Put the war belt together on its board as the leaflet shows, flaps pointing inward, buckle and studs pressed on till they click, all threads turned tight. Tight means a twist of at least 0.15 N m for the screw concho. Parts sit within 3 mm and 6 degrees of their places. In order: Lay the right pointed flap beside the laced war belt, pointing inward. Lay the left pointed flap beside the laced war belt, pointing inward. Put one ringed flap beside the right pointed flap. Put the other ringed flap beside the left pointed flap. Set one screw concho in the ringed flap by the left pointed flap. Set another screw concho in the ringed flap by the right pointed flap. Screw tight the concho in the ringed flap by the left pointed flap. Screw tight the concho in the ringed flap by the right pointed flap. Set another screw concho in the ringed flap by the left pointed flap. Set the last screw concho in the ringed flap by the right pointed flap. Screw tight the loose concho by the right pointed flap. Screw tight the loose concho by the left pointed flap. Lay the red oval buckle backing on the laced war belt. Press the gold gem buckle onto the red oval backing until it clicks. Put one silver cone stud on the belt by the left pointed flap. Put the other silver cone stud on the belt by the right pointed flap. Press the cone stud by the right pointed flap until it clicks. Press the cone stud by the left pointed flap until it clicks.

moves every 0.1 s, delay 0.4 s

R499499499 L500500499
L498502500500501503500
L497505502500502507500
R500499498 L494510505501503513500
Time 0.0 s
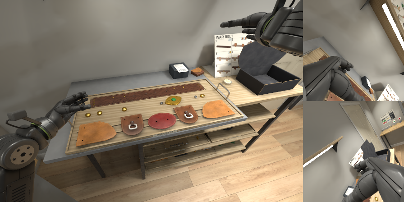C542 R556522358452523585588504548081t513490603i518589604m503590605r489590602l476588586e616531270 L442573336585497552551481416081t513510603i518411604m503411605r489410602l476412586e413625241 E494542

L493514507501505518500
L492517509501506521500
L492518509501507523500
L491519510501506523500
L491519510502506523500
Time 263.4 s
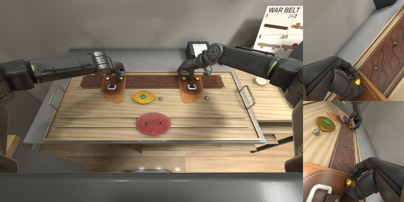C558 R539632370501600500415501553020t513523604i521555606m505556605r492533549l483533544e596562300 L457632371500600499471499404020t514478604i520447605m505444605r492466549l482467544e398561301 E500558

R501499498501531500500t500513496r499501499l500501500 L499498500501531500500
R501499498501532500500 L500498500501531499500
R501499499501532500500 L500498500501531499500
R501499499501532500500 L500498499501532499500
R501499499501532500500e492508505 L500498499501532499500
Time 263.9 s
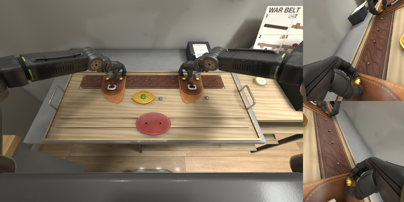C558 R539632370501600499446501584020t514524604i520556605m505556605r492535548l482534543e597555300 L457632370500600499433499426020t514477604i520446605m505444605r491465547l482465543e397559300 E500558

R501499499501532500500 L500498500500532499500
R501499499501532500500 L500498500500532499500
R501499499500532500500 L500499500500532499500
R501499499500532499500e482505512 L501498500500532499500t496486496m500506498r500499500
R501499499500532499500 L501498499500531499500
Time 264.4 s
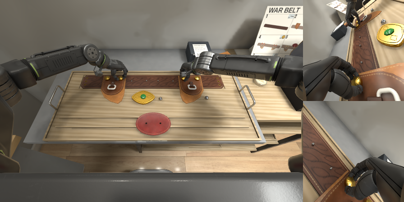C558 R539632370500600499487501599020t514524604i520555605m505556605r491535547l482535543e595559301 L457632370500600499408499462020t515477604i520446605m505444605r491465547l482465542e400566302 E500558

R501499499500530499500t500510497i499493498m500494498r500501500 L501498499500530499500t497490497i499507498m500505498
R501498499500521499500t500503499i500498499m500498499 L501498499500521500500t499496499i500502499m500502499
R501498499500509500500t500499500i500501500m500501500r500499500 L501497500501509500500t501500500i500499500m500499500r500501500
R501497499499495500500i500502500m500502500r500499500 L501496499503495500500t500501500i500498500e492495498
R501496499497484500500t500499500i500502500m500502500 L501496497505484500500t499502500i499498500m500498500
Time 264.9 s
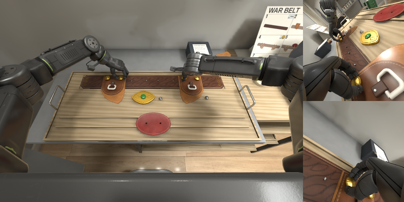C558 R539632370500600499531501595020t514523604i520555605m505556605r491535547l482535543e590561305 L457632370501600499400501505020t514477604i520446605m506444605r491464547l482465542e411570307 E500558

R501496499497472500500t500499500i500503500m500503500 L500496497505472500500t499502500i499498500m500497500
R500498499498463501500t499495500i500506500m500506500r500500501l500500501e517492490 L500498497503463499500t499505500i499493500m500494500r500500501l500500501
R500499499499457502500t499493500i499507500m500506500r500500503l500499503 L500498498501457498500t499506500i500492500m500494500l500501503
R501499499500454502500r500499503l500499502 L501498498501455497500r500501505l500502505e475483486
R501499498500453502500t499497500r500499506l501499504 L501499498500454497500t499502500r500501504l500501503
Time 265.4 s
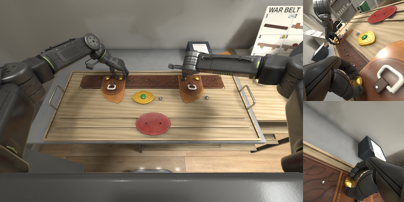C558 R539631370500600497525503597025t514521604i521558605m505559605r491535547l482535543e590560304 L457631371500600503400500499026t515480604i520443606m506442605r491465547l482465542e407568305 E500558

R501498499501453503500 L501499498500454497500t499501500
R501498500501454503500l500499503 L501499497500454496500t499500500r500500502l501501502
R501498501501454503500r500500502l500499502 L502498497501454496500
R500498501501454503500l500500502 L502498498501454496500r500500502l501501502
R499498501501454503500 L501498499501454497500r500500502
